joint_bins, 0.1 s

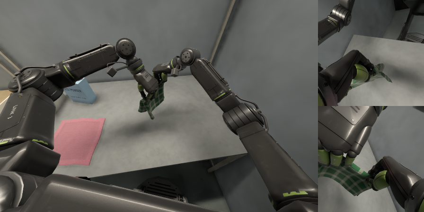R joints 72 3 -51 65 75 -69 -26, 573 110 1055, 6 20 -98, 28 94 21, 1, tips 15 31 123, 21 47 124, 3 47 126, -12 47 122, -27 49 109. L joints 89 43 -78 97 113 -83 -53, 443 137 1055, 6 13 -99, 29 95 15, 0, tips 14 -36 125, 21 -50 126, 2 -50 126, -13 -48 122, -27 -49 109. Torso joints 450. Base. Head 10 49. Camera 102 16 1416, 65 12 -75, 18 -98 0

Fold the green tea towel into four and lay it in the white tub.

130 121 127 124 123 133 135 0 128 128 128 128 128 128 128 128 128 128 128 128 128 128 128 129 133 130 125 130 119 118 0 128 128 128 128 128 128 128 128 128 128 128 128 128 128 128 128 128 128 128 128 128
